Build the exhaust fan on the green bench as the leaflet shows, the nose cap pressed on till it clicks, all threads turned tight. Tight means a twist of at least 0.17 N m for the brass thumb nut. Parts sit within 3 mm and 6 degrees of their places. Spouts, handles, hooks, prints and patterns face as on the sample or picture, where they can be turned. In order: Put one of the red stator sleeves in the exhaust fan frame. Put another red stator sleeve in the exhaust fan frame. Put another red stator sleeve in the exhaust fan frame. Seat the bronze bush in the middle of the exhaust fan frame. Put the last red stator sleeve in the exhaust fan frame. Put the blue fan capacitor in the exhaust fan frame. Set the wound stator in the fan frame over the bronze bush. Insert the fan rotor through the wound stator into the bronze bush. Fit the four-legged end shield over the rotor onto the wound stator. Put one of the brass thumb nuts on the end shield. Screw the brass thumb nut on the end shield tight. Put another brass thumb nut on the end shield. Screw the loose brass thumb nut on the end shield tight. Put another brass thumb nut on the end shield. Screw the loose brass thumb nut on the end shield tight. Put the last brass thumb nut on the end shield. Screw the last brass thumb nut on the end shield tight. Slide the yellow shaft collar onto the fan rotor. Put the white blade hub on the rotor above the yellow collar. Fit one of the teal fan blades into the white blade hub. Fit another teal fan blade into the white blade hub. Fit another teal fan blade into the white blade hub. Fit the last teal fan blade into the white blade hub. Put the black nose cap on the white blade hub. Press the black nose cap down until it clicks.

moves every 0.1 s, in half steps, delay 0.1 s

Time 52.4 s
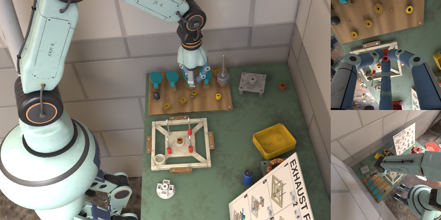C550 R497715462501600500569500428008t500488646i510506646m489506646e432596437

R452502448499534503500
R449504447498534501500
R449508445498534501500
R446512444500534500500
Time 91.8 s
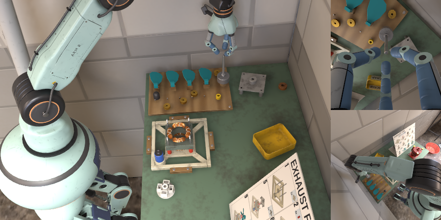C550 R525712494500600499599500512022t500481646i516509646m484509646e455618455

R505546496
R502548499
R500544500
R500534500
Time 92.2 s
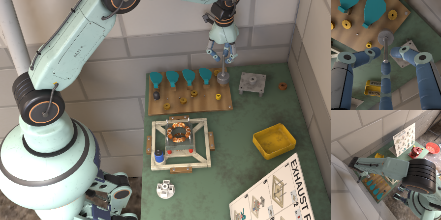C550 R525722494500600499599501512022t500481646i516509646m484509646e458621456

R500520500
hold
hold
hold
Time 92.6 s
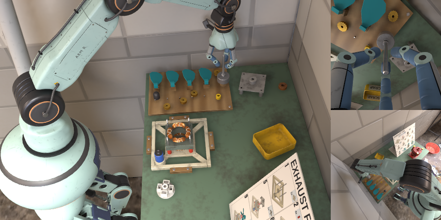C550 R525726494500600500599500512022t500481646i516509646m484509646e458622456

Rt500505500i496498500m504498500
hold
Rt500505500m504498500
Rt500505500i496498500m504498500
Rt500505500i496498500m504498500
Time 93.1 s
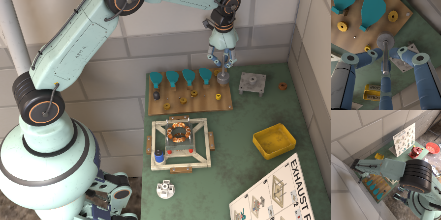C550 R525726494500600500599500512013t500486647i513507646m488507646e458622456

Rt500505500i496498500m504497500
Rt500505500i496498500m504497500
Rt500500499i496498500m500499500
Rt500503498i497499498m503498498
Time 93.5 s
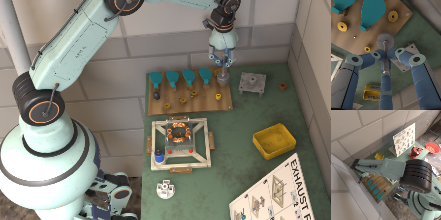C550 R525726494500600500599500512005t500490647i510505647m490506647e458622456

Rt500507496i492495495m509495494
Rt500512494i488493492m514492491
Rt500509496i491495494m511494494
hold
